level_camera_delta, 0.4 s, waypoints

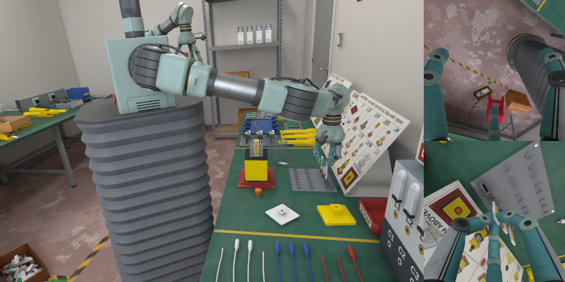R 383 445 832, 0 100 0, -34 0 94, 2, tips 0 -7 146, 9 6 147, -8 3 146. L -126 100 1397, 0 100 0, 76 0 -65, 142, tips 0 82 147, 71 -41 147, -71 -41 147. Base. Camera 532, -3 37 93, 100 8 0

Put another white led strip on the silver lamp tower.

R500487500500500500499t500506497i490493494m508498496 L500500500500500500500 B500500500
